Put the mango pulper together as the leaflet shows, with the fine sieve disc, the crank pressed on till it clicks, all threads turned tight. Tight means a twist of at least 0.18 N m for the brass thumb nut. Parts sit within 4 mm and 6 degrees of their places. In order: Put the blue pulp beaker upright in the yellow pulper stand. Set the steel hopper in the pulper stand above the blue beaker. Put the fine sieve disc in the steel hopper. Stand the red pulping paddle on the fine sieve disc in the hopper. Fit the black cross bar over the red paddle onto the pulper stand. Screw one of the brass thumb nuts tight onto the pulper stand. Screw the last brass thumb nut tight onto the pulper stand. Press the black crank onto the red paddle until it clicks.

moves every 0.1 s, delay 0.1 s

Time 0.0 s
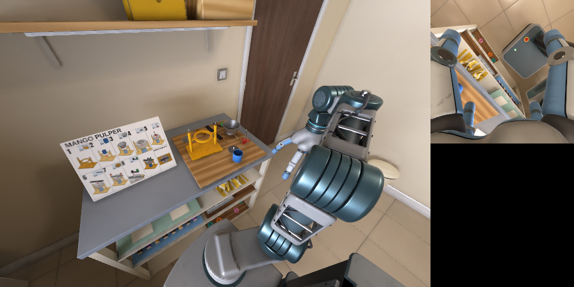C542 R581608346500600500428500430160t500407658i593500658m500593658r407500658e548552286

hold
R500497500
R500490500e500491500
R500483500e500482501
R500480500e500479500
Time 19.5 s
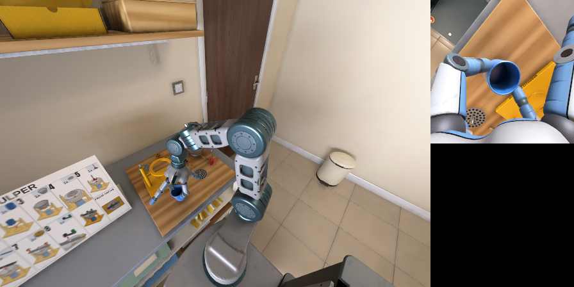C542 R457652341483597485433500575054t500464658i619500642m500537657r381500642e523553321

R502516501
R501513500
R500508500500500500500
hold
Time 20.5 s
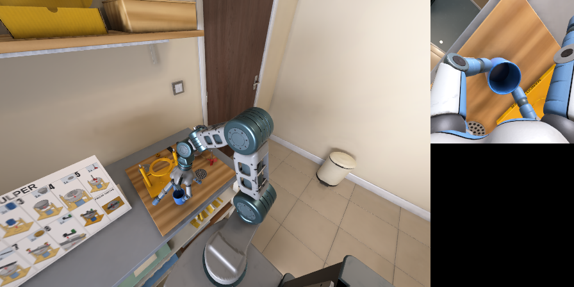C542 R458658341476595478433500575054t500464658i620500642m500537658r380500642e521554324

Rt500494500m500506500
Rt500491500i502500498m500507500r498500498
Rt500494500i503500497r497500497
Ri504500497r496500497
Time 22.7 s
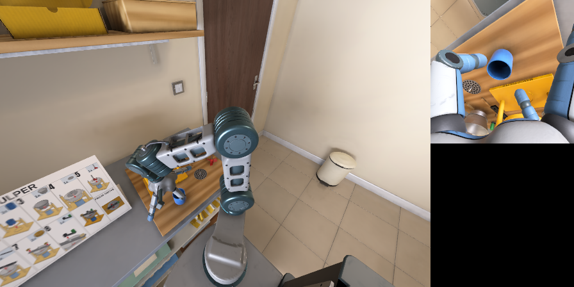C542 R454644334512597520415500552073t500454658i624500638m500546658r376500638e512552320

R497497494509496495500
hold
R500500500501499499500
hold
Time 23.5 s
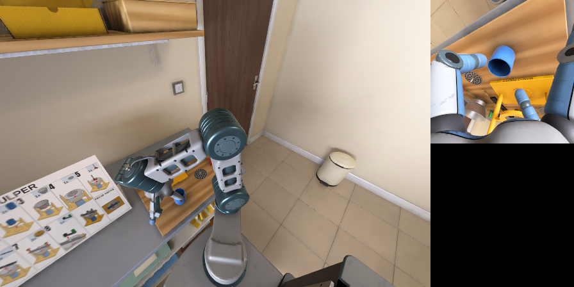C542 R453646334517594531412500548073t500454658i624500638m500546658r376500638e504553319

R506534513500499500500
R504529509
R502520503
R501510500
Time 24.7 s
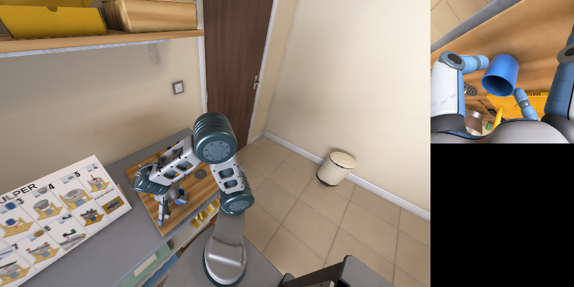C542 R456660338517594531412500547065t500458658i624500638m500542658r376500638e500555318

Rt500505500m500495500
Rt500505500m500495500
Rt500505500m500495500
Rt500505500m500495500
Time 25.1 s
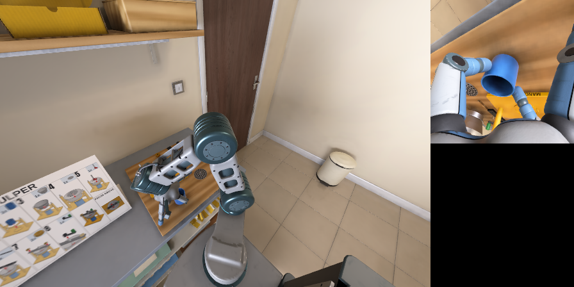C542 R456660338517594531412500547054t500464658i624500638m500537658r376500638e500555318

Rt500502499m500498499
Rt500504498i498500502m500493497r502500502
Rt500505498i494500505m500491497r506500505
Ri493500506r507500506
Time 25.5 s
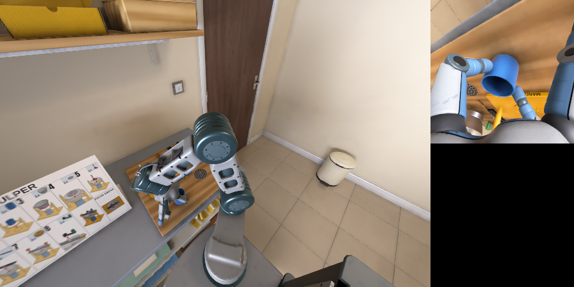C542 R456660338517594531412500547051t500466657i623500639m500536657r377500639e500555318

R500499500i493500506r507500506
R500493500500496500500i493500505r507500505
R500486501500489500500i493500505r507500505
R499484503500477500500
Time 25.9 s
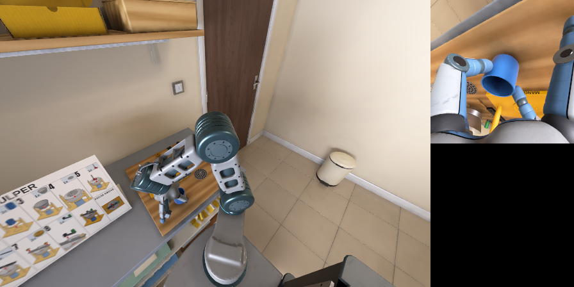C542 R455658338515594531410500543051t500466657i614500646m500535657r386500646e501554318

R497484506500467500500i493500504r507500504
R494485509500460500500
R492486513500457500500i494500504r506500504
R492489515501457500500i495500503r505500503
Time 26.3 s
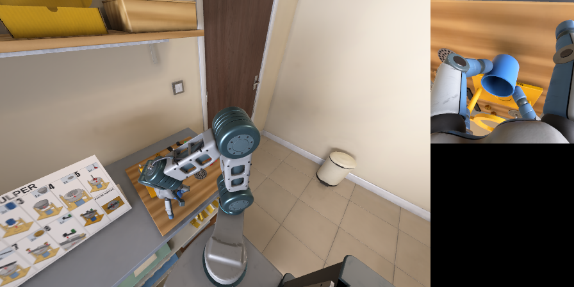C542 R453652341498594534400500493051t500466657i607500651m500535657r393500651e512552320

R492492514501460500500
R493494512500468500500
R495496509500478500500
R497498505500488501500
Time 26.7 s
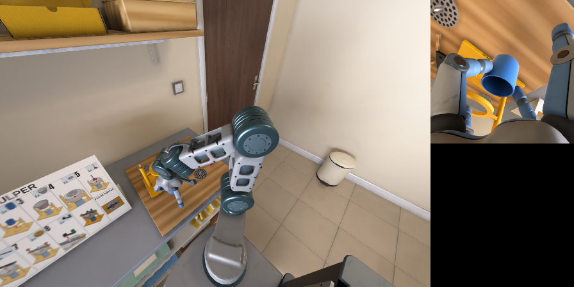C542 R449648347480594529418500443051t500466657i603500653m500535657r397500653e523552320

R499499501
hold
hold
R494505508501500500500
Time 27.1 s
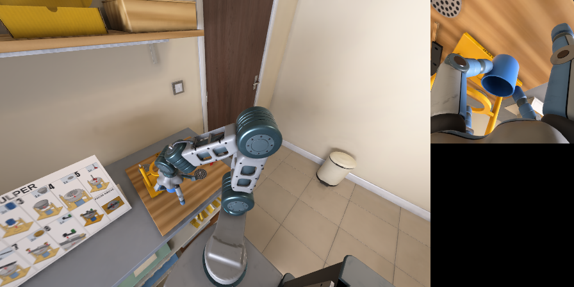C542 R449648348478594527422499438051t500466657i603500653m500535657r397500653e525552320

R488509517502500501500
R483509522502500502500
R481506524504500503500
R481506525506501505500
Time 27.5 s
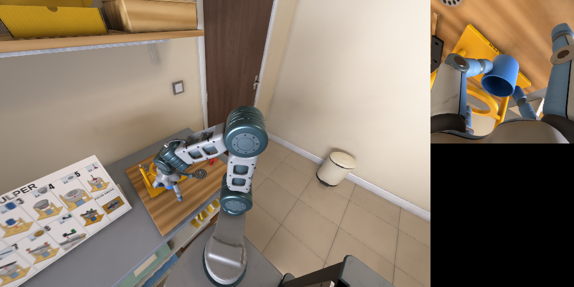C542 R443651355476593529422500438051t500466657i603500653m500535657r397500653e518552320

R481506524508501506500
R484507521507500506500
R487506517505500504500
R490504512503500502500
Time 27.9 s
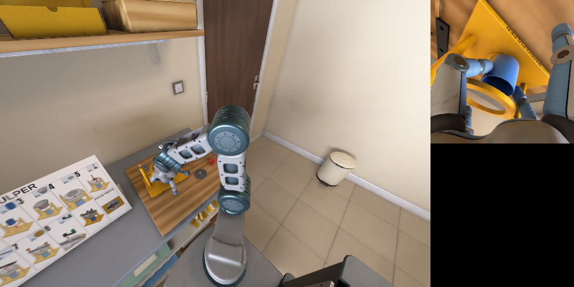C542 R436654365470588538422500438051t500466657i603500653m500535657r397500653e509553322

R493503508502500501500
R496503505
R498503503499500499500
R499502501497500498500
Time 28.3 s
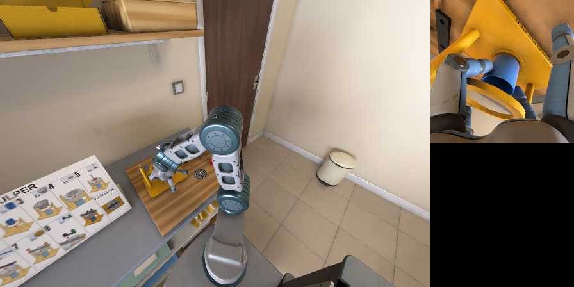C542 R433656368469587539421500438051t500466657i603500653m500535657r397500653e504553324

R499502500496500497500
R499501502495500496500
R499501502494499496500
R498501503495500496500
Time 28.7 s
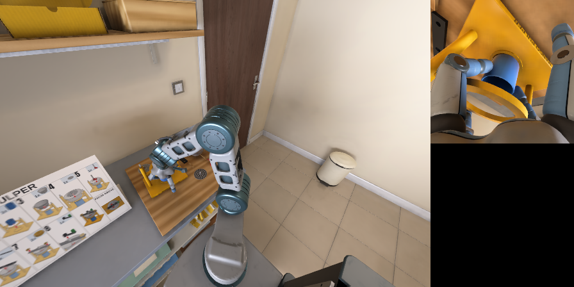C542 R433657369474591532422500438051t500466657i603500653m500535657r397500653e502554325

R499501503496500496500
R499501501497500498500
hold
R500500500
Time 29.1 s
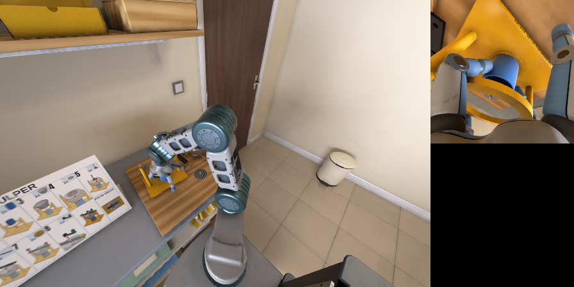C542 R432657369477593529422500438051t500466657i603500653m500535657r397500653e500554327

hold
Rt500504499m500494498
Rt500501500m500498500
Rt500499500m500501500
Rt500497500m500503500
Rt500495500m500505500
Rt500493500i510500494m500506500r490500494
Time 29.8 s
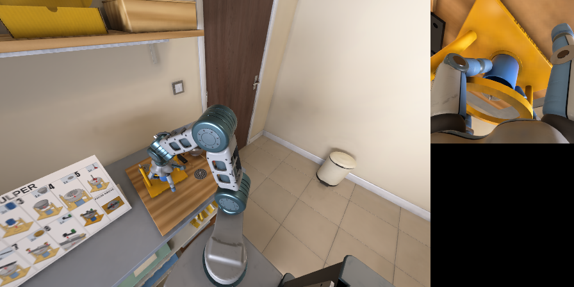C542 R432657369477593529422500438054t500464657i603500653m500537658r397500653e500554327

Rt500495500i514500491m500504500r486500491
Ri514500490r486500490
Ri512500491r488500491
Ri509500493r491500493
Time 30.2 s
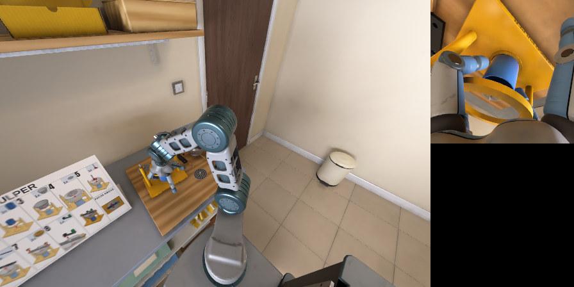C542 R432657369477593529422500438065t500458657i615500646m500542658r385500646e500554327

R501499499
R506496493
R512492485i501500499r499500499
R517484479i501500499r499500499
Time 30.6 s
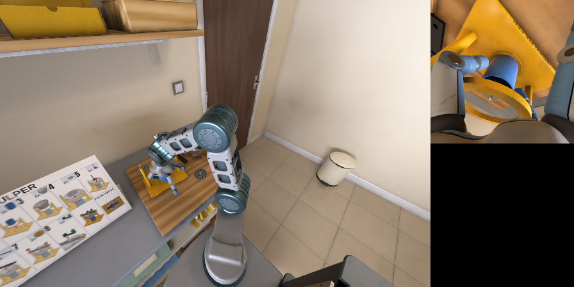C542 R433656368477593529422500438066t500458657i623500639m500542658r377500639e502554326

R519475476
R518468477
R515464480
R510466486
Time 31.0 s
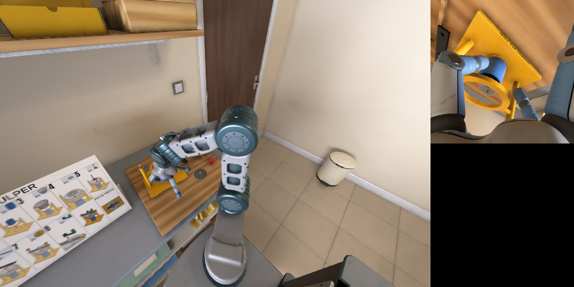C542 R441646359476593529422500438066t500457657i624500638m500542658r376500638e516552321

R506471492
R503483496
hold
hold
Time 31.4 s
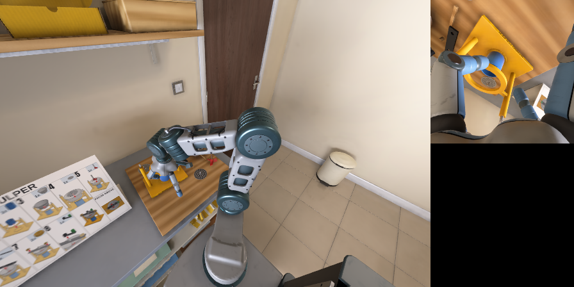C542 R444635354476593529422499438066t500457657i624500638m500542658r376500638e525553320

hold
R502500508498505498500t500494500m500506500
R505500518495510496500t500482500m500518500
R508500529492516495500t500472500m500529500
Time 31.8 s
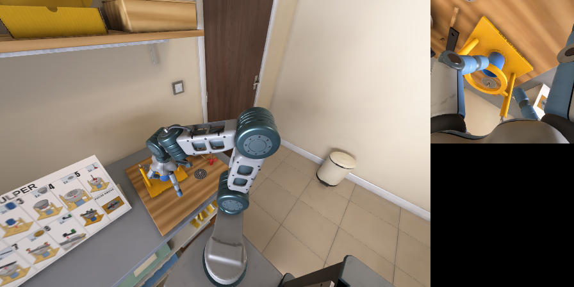C542 R445634357480594528419500442072t500454657i624500638m500545658r376500638e522552320

R512500539490521495500t500466500m500536500
R515500548488526495500t500469500m500536499
R517501554488529496500e471506528
R519501559489530497500t500489499m500513499e476510536
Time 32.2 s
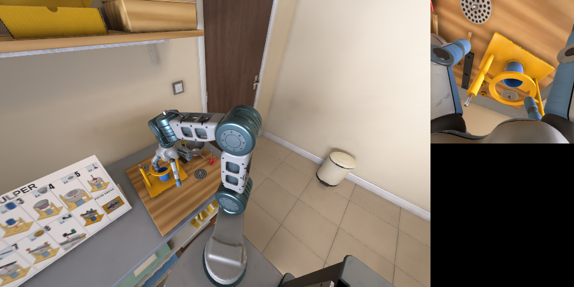C542 R450635371493598518406499466144t500418658i624500638m500580659r376500638e513552323

R522502561490527499500
R521502563493516500500
R521503563495505500500t500499500
R521505560
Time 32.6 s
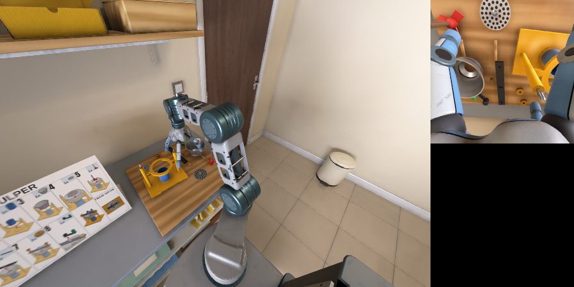C542 R460636400500600502400500503160t500407657i624500638m500594657r376500638e503560345

R519507556499500501500
R514510543
R509512529
R504507514
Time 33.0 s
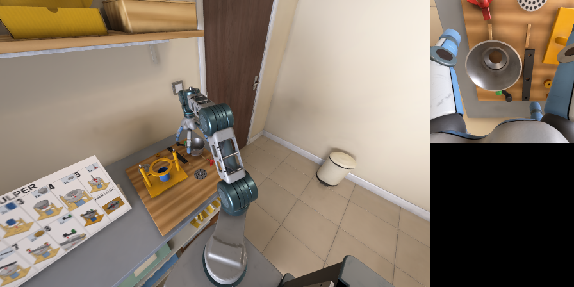C542 R467639420500600499400500503160t500406657i624500638m500594658r376500638e501567357

R500502504
hold
hold
hold
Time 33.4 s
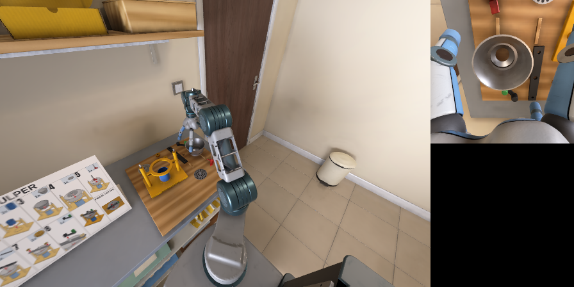C542 R468641423500600500400500503160t500406657i624500638m500594658r376500638e500568359

hold
Ri499500501r501500501
Ri492500507r508500507
Ri481500514r519500514
Ri474500517r526500517
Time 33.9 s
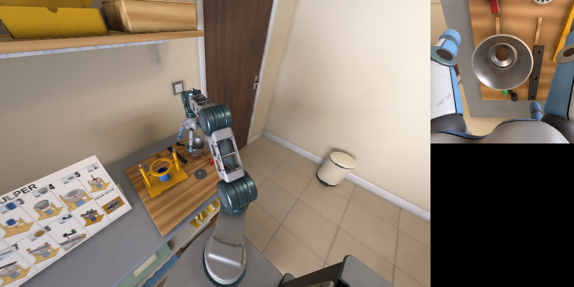C542 R468641423500600500400500503160t500406657i620500642m500594658r380500642e500568359

Ri477500513r523500513
hold
hold
hold
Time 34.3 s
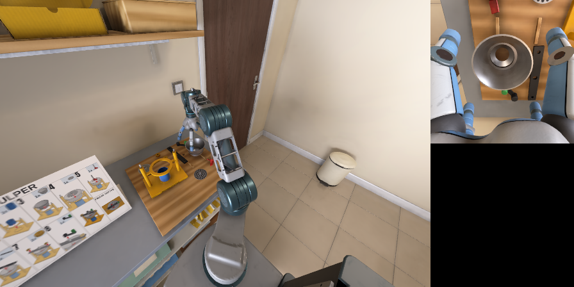C542 R468641423500600500400500503160t500406657i595500657m500594658r406500657e500568359

hold
R500508499t500512500i487500500m500488500r513500500
R501517498
R501525499t500508500i492500500m500492500r508500500
R501527499500499500500t500503501i495500501m500495501r505500501
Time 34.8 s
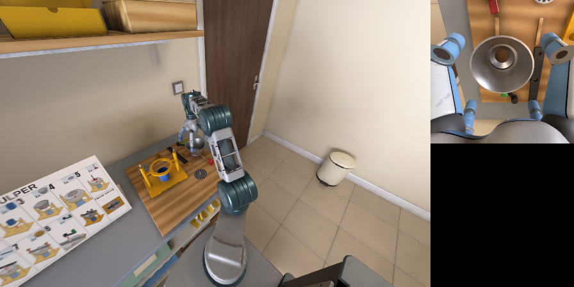C542 R468645423500600500400500503150t500416658i585500658m500585658r415500658e500568359

R500523499t500501500i498500500m500498500r502500500
R500516500t500504500i494500501m500495501r506500501
R500508500t500508501i489500502m500489502r511500502
Rt500499499i502500499m500502499r498500499
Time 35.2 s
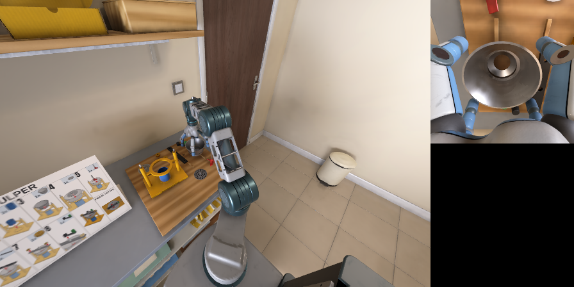C542 R468654423500600500400500502141t500420658i580500658m500580658r420500658e500570361

Rt500497499i504500498m500504498r496500498
Ri506500498r494500498
Rt500505500i497500499m500498499r503500499
Rt500505500m500495500
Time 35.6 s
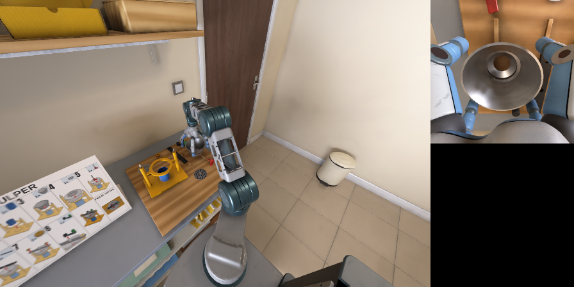C542 R468655423500600500400500502142t500420657i580500658m500580658r420500658e500570361

Rt500505500i495500500m500495500r505500500
Rt500505500i495500500m500495500r505500500
Rt500505500i495500500m500495500r505500500
Rt500505500i495500500m500495500r505500500
Rt500505500i495500500m500495500r505500500
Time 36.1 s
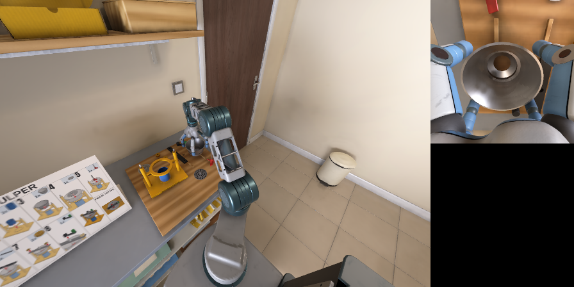C542 R468655423500600500400500502127t500428657i573500657m500574657r427500657e500570361

Rt500501500i495500500m500495500r501500500
Rt500503501i495500501m500495501r506500501
Rt500510501i485500501m500485501r516500501
Rt500517500i476500500m500476500r526500500
Rt500518499i474500499m500473499r527500499
Ri474500499
hold
R500497500
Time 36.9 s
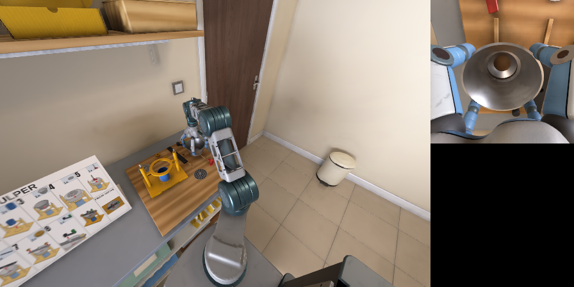C542 R468655423500600500400500502118t500432657i569500658m500569658r431500658e500570361

R500488500
R498477499
R487466495500501500500e495496494
R474460491e487496494
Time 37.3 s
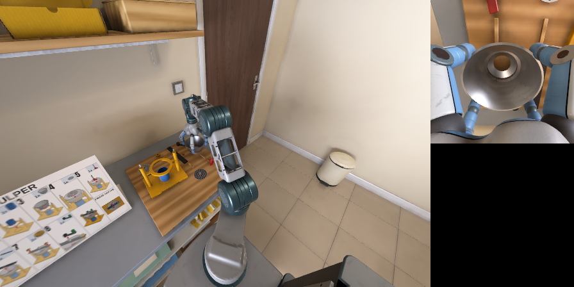C542 R467648422500600500400500503118t500432657i569500658m500569658r431500658e500569359

R460459487500502499500e478498494
R453463483e472499495
R451467478500502500500e472497492
R454468472e476497489
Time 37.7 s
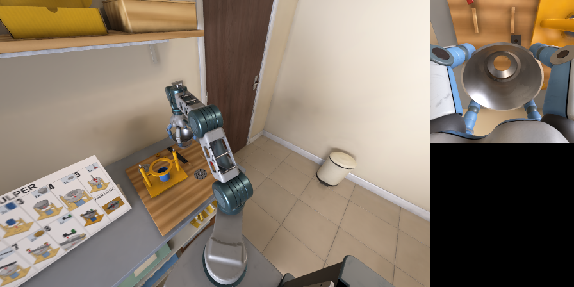C542 R450632416500600500400500505118t500432657i569500658m500569658r431500658e492568357

R462468463500502500500e484493483
R470469456e491489478
R478470450500502500500e501488476
R484472446e506488475
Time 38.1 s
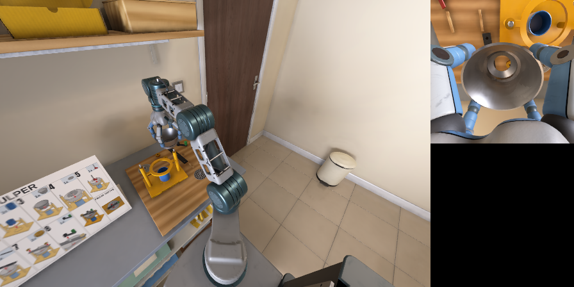C542 R434617397500600500400500509118t500432657i569500658m500569658r431500658e485563347

R491475446500502500500
R494478448
R496483458499501500500
R499489470
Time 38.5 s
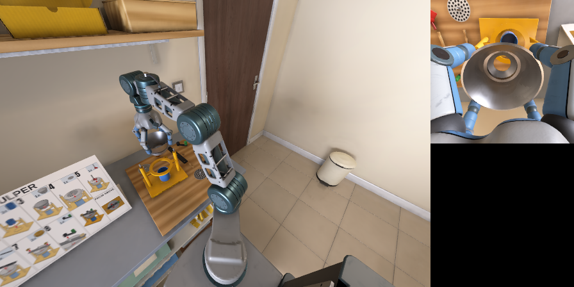C542 R430608377500600501401499511118t500432657i569500658m500569658r431500658e489558338

R500495484
hold
hold
hold
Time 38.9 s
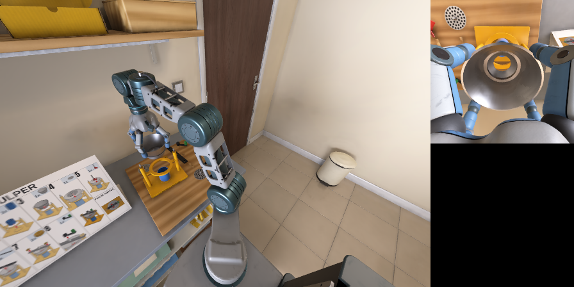C542 R430606371500600500401500511118t500432657i569500658m500569658r431500658e491557334

R500510500
R500522500
R501531500
R501535500
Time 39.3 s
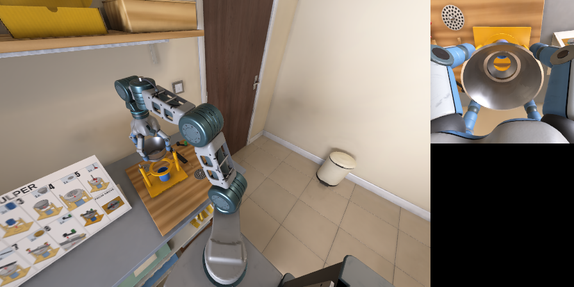C542 R430612371500600500401500511118t500432657i569500658m500569658r431500658e491557334

R500536500
R500536500
R500531500
R501525500
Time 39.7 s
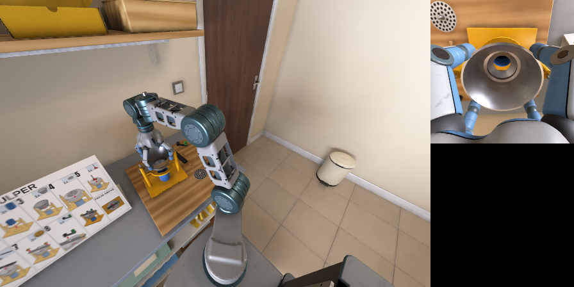C542 R430630371500600500401500511118t500432657i569500658m500569658r431500658e492558334

R500517500
R500511500
hold
hold
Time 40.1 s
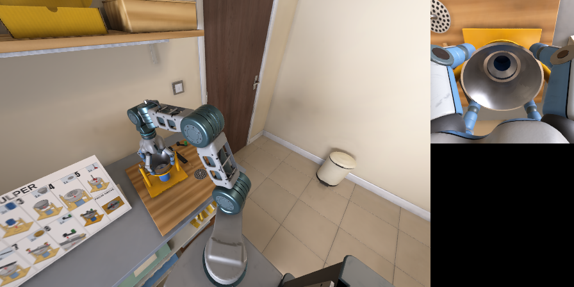C542 R430635371500600500401500511118t500432657i569500658m500569658r431500658e492558335

R500500500
hold
Rt500512500i481500500m500481500r519500500
Rt500504500i494500500m500493500r507500500
Rt500499500i501500500m500501500r499500500
Rt500497500i503500500m500503500r497500500
R500500500t500495500i505500500m500505500r495500500
Rt500489500i510500500m500510500r490500500
Rt500491500m500508500
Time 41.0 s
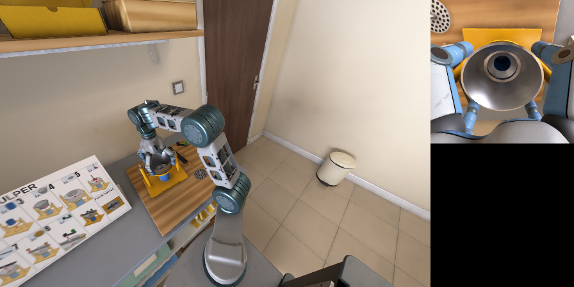C542 R430635371500600500401500511132t500425657i575500658m500576658r425500658e492558335

Rt500495500i505500500m500504500r496500500
Ri501500500
R500499500t500501500
R500497500
R500488500
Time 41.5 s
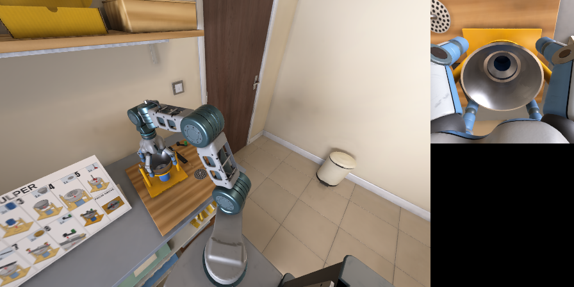C542 R430635371500600500401500511141t500420657i580500658m500580658r421500658e492558335

R498478498500501500500t500507500i494500500m500494500r506500500
R486471489500502500500t500513500i488500500m500488500r512500500
R472469478500504500500t500513500i488500500m500488500r512500500
R460473469500505499500t500513500i489500500m500489500r511500500e473504495
